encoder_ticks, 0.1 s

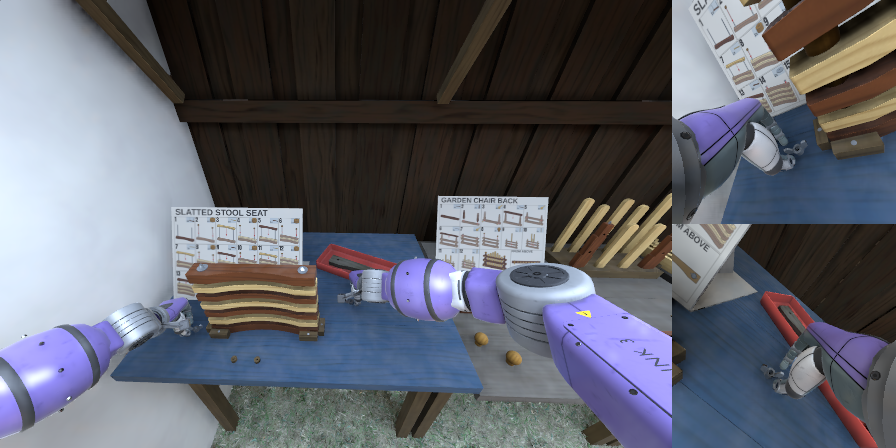R joints 80 18 -111 68 32 -38 80, 575 -43 862, 8 1 -100, 98 17 8, 9, tips 15 30 124, 15 64 126, 6 43 74, -10 40 67. L joints 26 63 -42 89 25 -40 60, 458 433 862, 8 3 -100, -94 -33 -8, 9, tips 15 -29 124, 15 -64 125, 7 -44 75, -10 -40 66. Torso joints 533. Base. Head 2 33. Camera 100 3 1449, 84 3 -55, 4 -100 0
2960,2253,786,2821,2413,1610,2960,9,15,30,124,15,64,126,6,43,74,-10,40,67,2346,2764,1575,3056,2332,1591,2730,9,15,-29,124,15,-64,125,7,-44,75,-10,-40,66,533,0,0,2048,2071,2424

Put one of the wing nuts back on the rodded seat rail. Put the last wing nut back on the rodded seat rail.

2961,2253,786,2821,2413,1610,2960,2,15,35,124,15,58,126,6,44,73,-10,40,67,2346,2764,1575,3056,2332,1590,2730,3,15,-34,124,15,-61,125,7,-44,75,-10,-40,67,533,0,0,2048,2071,2424
